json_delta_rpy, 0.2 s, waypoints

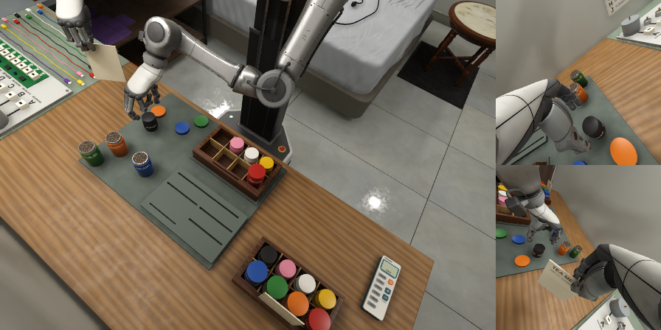R 523 -307 222, 1 0 -100, 77 64 1, 0, tips 18 46 133, 25 60 134, 7 58 132, -11 43 71. L 535 -95 113, 0 0 -100, -100 0 0, 68, tips 12 -9 134, 25 -93 136, 6 -92 136, -11 -43 71. Base. Camera 858 465 770, -47 -24 -85, -59 80 10

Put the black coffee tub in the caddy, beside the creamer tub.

{"right": {"position": {"x": 0.1, "y": -0.5, "z": -0.1}, "thumb": {"thumb_x": 4.2, "thumb_y": 20.2, "thumb_z": -8.9}, "index": {"index_x": -1.6, "index_y": -9.9, "index_z": -4.1}, "middle": {"middle_x": -1.1, "middle_y": -9.0, "middle_z": -4.8}, "ring": {"ring_x": 0.0, "ring_y": 0.0, "ring_z": 0.1}}, "left": {"position": {"x": 0.0, "y": -1.1, "z": -19.0}, "grip": 0.58, "thumb": {"thumb_x": 1.0, "thumb_y": -5.0, "thumb_z": 0.0}, "index": {"index_x": 0.0, "index_y": 4.0, "index_z": 0.0}, "middle": {"middle_x": 0.0, "middle_y": 5.0, "middle_z": 0.0}, "ring": {"ring_x": 0.0, "ring_y": -0.3, "ring_z": -0.4}}}
